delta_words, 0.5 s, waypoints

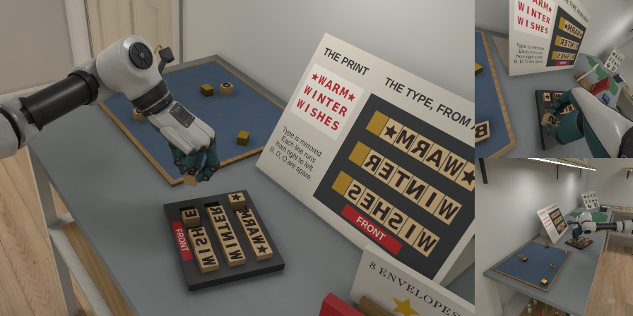R -47 553 689, 0 100 0, 95 0 -32, 17, tips 15 31 124, 24 62 125, 6 63 125, -10 42 56, -22 42 51. Base. Camera 635, 4 60 80, 100 -6 0

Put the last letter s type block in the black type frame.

R right 5 down 5 tipaway 0 close 15t502515495i499493498m499493497r499500501l501500500 B498517479
